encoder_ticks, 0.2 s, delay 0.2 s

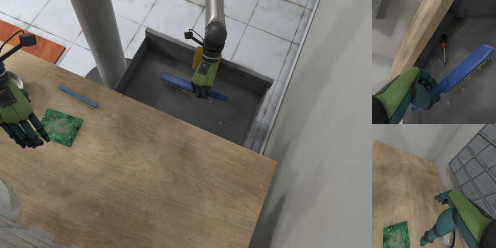R joints 78 33 -60 101 61 -85 36, 588 -80 1125, 0 0 -100, 91 41 0, 96, tips 15 -12 123, 21 106 124, 4 106 125, -13 107 122, -28 104 102. L joints -26 40 16 118 53 -57 -38, 386 396 819, 15 20 -97, -79 61 0, 16, tips 14 -31 124, 19 -62 125, 4 -61 125, -12 -61 121, -27 -58 110. Camera 905 225 1872, -34 8 -93, 10 99 5
2935,2420,1360,3195,2741,1085,2457,96,15,-12,123,21,106,124,4,106,125,-13,107,122,-28,104,102,1755,2506,2233,3386,2648,1398,1612,16,14,-31,124,19,-62,125,4,-61,125,-12,-61,121,-27,-58,110

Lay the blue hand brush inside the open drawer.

2935,2420,1360,3195,2741,1085,2457,96,15,-12,123,21,106,124,4,106,125,-13,107,122,-28,104,102,1758,2492,2208,3349,2641,1433,1586,0,16,-66,108,20,-38,115,5,-51,120,-12,-58,120,-27,-58,110
